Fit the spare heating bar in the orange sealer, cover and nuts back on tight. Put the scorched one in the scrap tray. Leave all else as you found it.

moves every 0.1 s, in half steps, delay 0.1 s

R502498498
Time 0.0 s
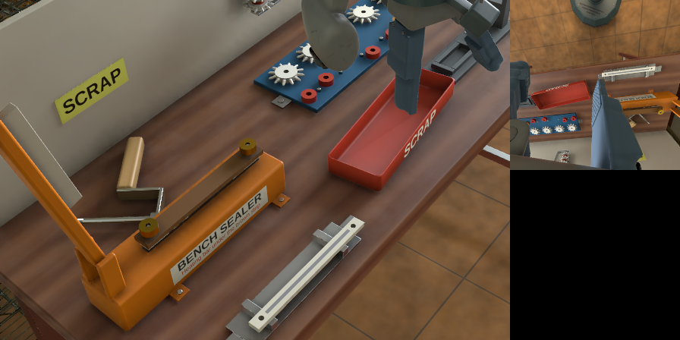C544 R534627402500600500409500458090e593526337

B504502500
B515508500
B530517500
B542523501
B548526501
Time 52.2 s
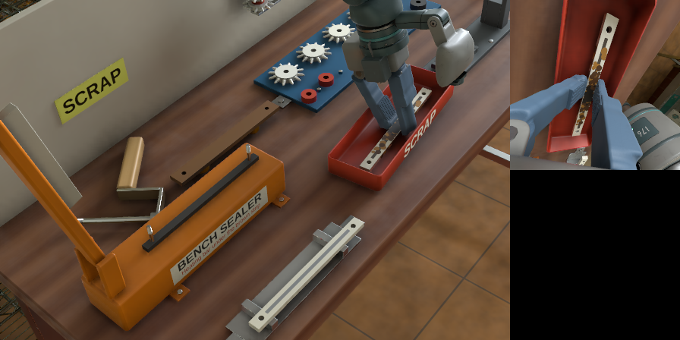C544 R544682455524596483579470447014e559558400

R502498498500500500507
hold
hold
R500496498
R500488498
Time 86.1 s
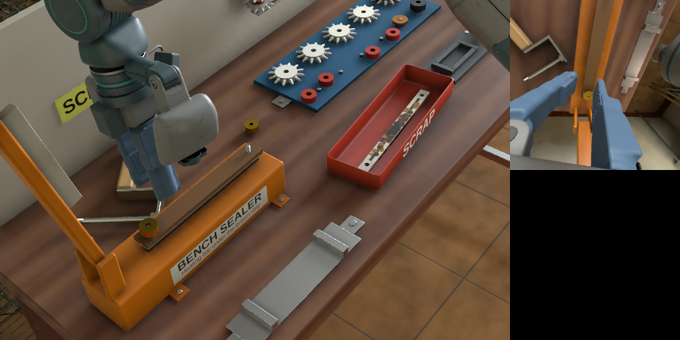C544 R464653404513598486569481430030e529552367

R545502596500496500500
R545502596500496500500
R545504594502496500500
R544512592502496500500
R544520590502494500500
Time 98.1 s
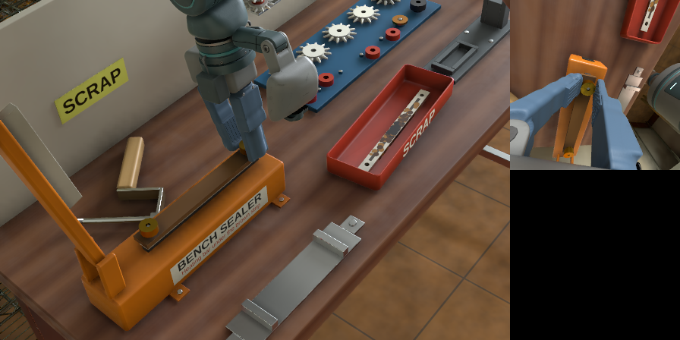C544 R488663425515598487574480436022e538551378

R500496496502542500500
R504498500500496500500
hold
R504498500
hold
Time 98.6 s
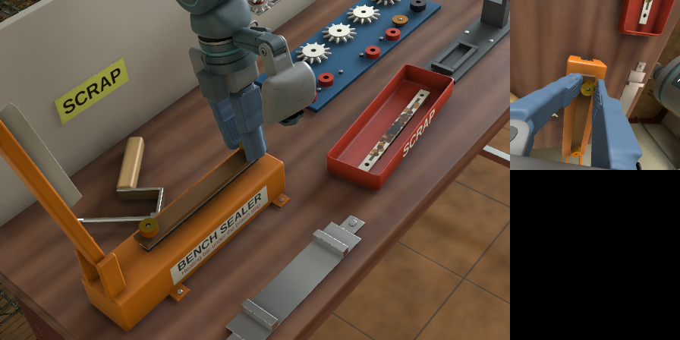C544 R488663425513598487568481429022e539551378

hold
R502498498500498500516
hold
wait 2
R502496500
R502474500502500502500
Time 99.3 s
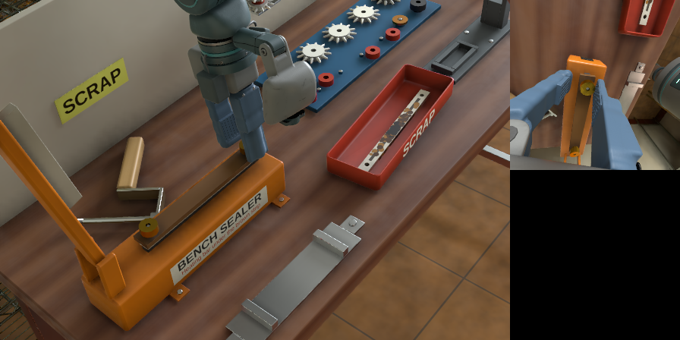C544 R488663424513598487569481430038e539551378

R502448500505500506500
R504436500511500513500
R506442497518500520500
R506452497524500526500
R504458498526500526500
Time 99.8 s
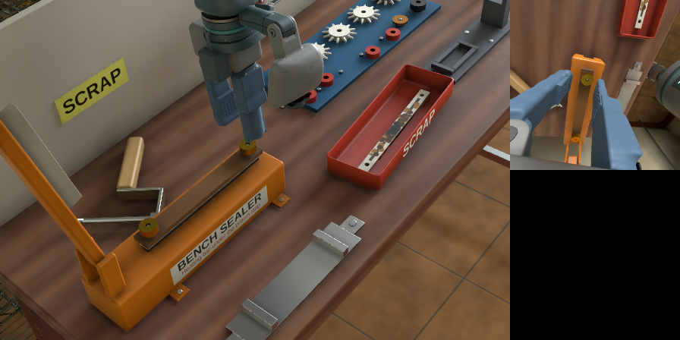C544 R488652424503600496570495429038e548539369

R504462498526500526500
R502460500524500526500
R504460500524500526500
R504460500524500526500
R504460498524500526500
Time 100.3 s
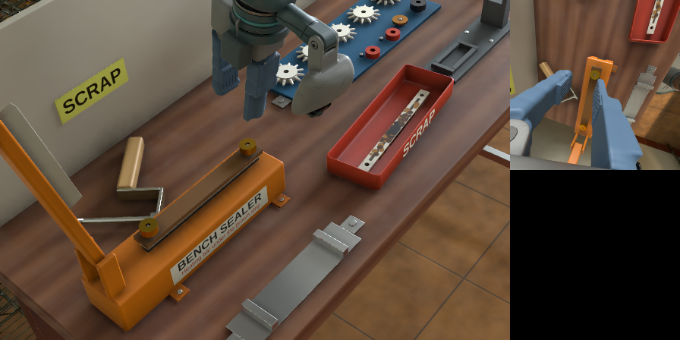C544 R488642424480596518568527431038e561528357

R504458498524502526500
R504458498524502526500
R502460498524500526500
R502472498518500516500
R502486498509500507500
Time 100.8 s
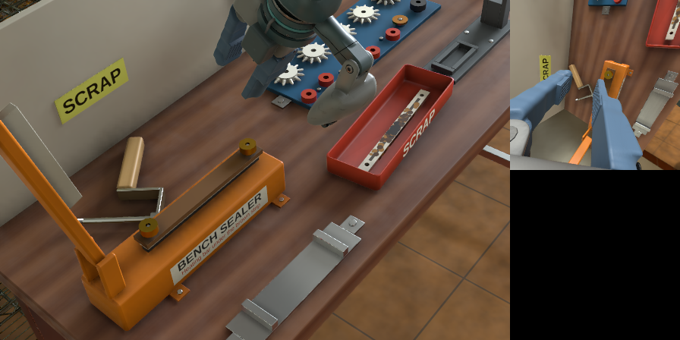C544 R489633424461585536559553439038e570523348

hold
hold
hold
R504498498
hold
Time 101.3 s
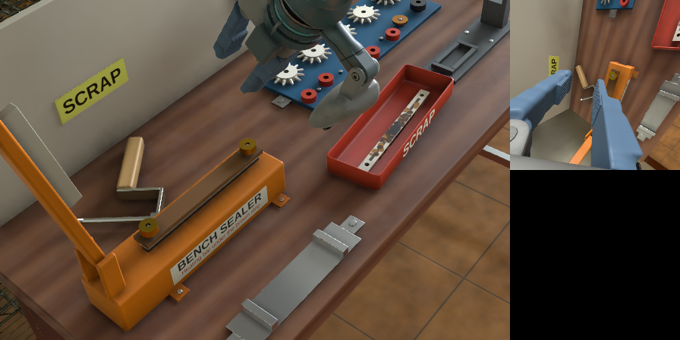C544 R488632424458582540557557441038e571523347

hold
hold
hold
hold
hold
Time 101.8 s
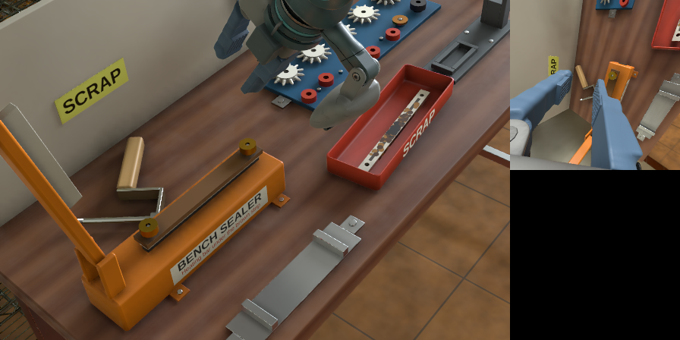C544 R489632424459582540557557441038e571523347

done
